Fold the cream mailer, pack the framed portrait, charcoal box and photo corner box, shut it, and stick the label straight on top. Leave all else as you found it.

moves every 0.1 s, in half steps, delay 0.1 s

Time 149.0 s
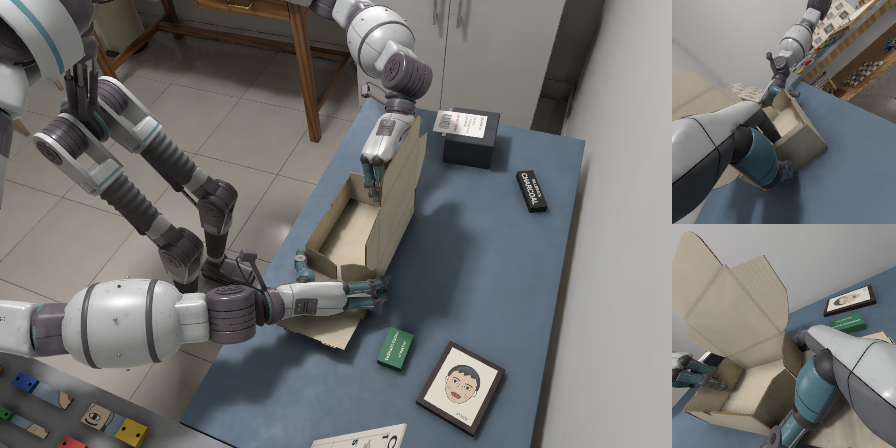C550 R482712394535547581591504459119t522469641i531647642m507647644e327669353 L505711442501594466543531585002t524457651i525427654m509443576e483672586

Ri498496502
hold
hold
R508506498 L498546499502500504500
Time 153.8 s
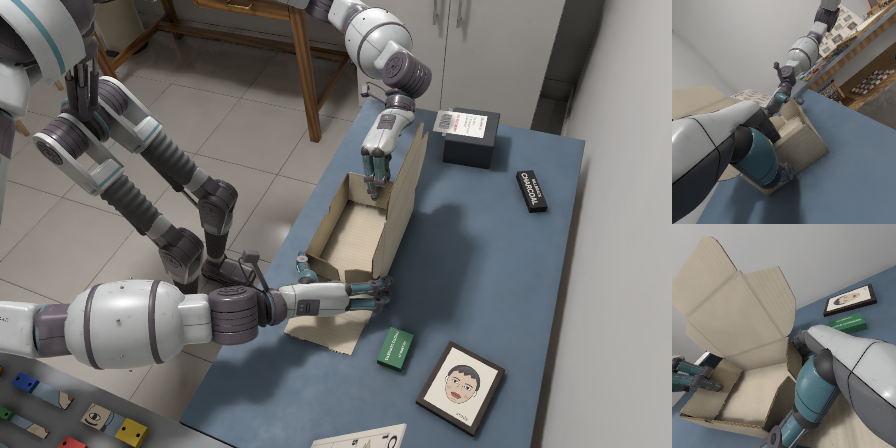C550 R483712394535547581591504459119t522470642i530647643m506647643e328669353 L504710444497590457539540583010t522462653i523419655m509444588e479676591

Ri500497501 L503502499500500500500m500502506
Lm500501506
hold
Rt500499500 Li501503499
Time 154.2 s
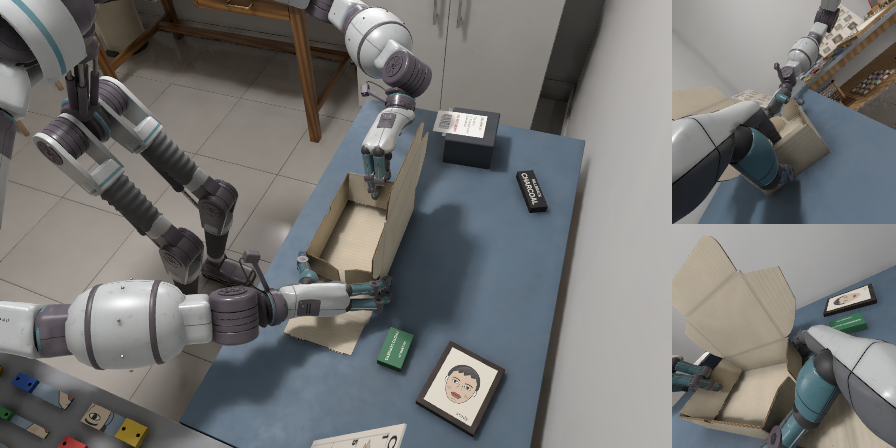C550 R483713394535547581591505459119t521469641i530645643m506647643e328669353 L504709444497590457539541582010t521463653i523419655m509447592e479676591

Ri500499500
Lt500498500i500503499m500499501
Rt501500500 L499508497502500501500t500495500i500501500
Ri500500501 Lm500499500
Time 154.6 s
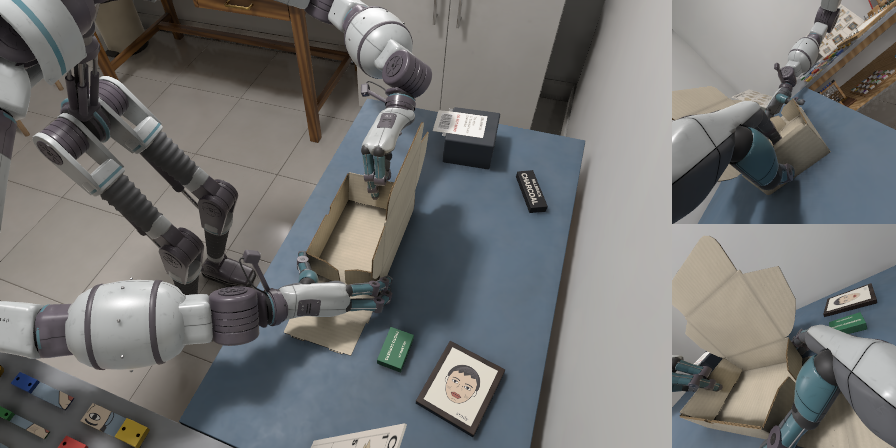C550 R483713394534547581591505459119t521468641i530645643m506647643e328669353 L504709444497590457539541582009t522462653i523419655m509446592e479676591

L501506498503500502500t500496500
Lt500496500
Rt501501500 L501510498t500498499i500505499
L501516498503500499500t500495498i501509498m500500498
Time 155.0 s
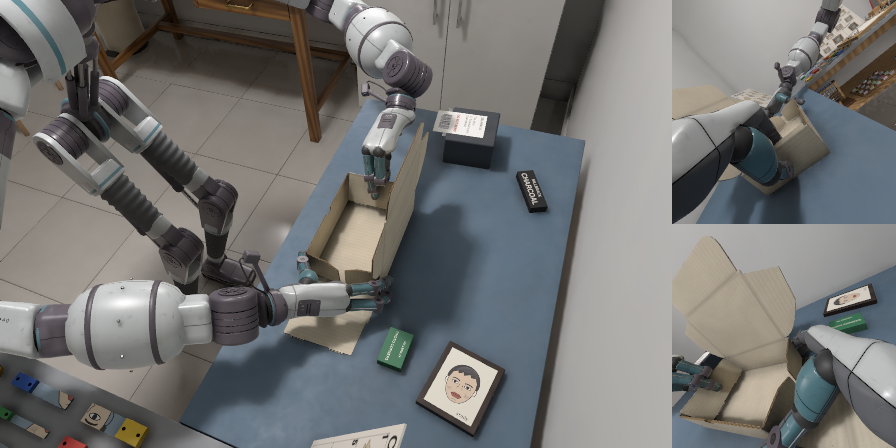C550 R483713394535547581591505459119t522469641i530646643m506647643e328669353 L504710444496591458539540583006t522459654i523419655m509446591e479676591

Ri501500500 L501522498t500494498m500500496
L501526498504498500500t501493498m500500496
Rt500499500 L499530497506498501500m500500496
Ri500499500 L499534497507500500500t500495499m500500497
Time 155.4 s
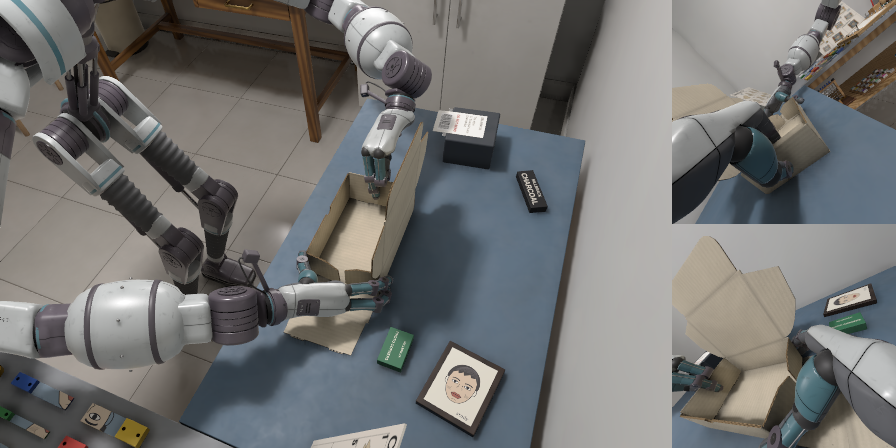C550 R483712394535547581591505459119t522470642i530647643m506647643e328669353 L504710444497591459538539584003t522457652i524425654m509444586e479676591

L499538497507500500500m500500497
L499544497507500500500m500500497
Ri500498501 L498546499507500500500
L500548500509500501500
